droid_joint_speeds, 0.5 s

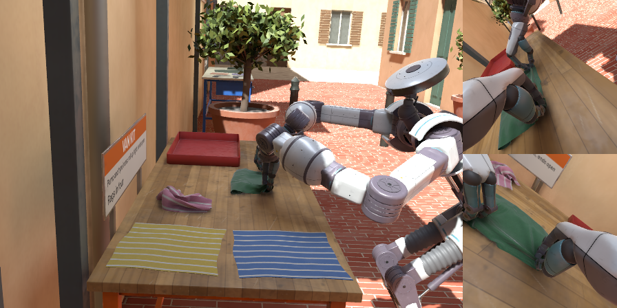R joints 125 41 -86 119 53 -83 75, 735 -49 880, 3 0 -100, 100 6 3, 0, tips 23 53 151, 30 70 154, 6 66 152. L joints 107 50 -60 98 106 -77 -43, 737 168 880, 0 -3 -100, -4 100 -3, 0, tips 22 -52 151, 30 -70 153, 7 -69 153. Torso joints 271. Base. Camera 881 1900 1459, 0 -97 -26, -100 -2 4

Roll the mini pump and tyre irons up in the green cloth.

[0.01, 0.00, -0.04, 0.00, -0.01, 0.03, 0.02, 1.00, 0.000, 0.000, 0.000, 0.000, 0.000, 0.000, 0.000, 0.000, 0.000, 0.01, 0.01, -0.04, -0.01, 0.01, 0.03, -0.02, 1.00, 0.000, 0.000, 0.000, 0.000, 0.000, 0.000, 0.000, 0.000, 0.000, -0.003, 0.000, 0.000, 0.000]
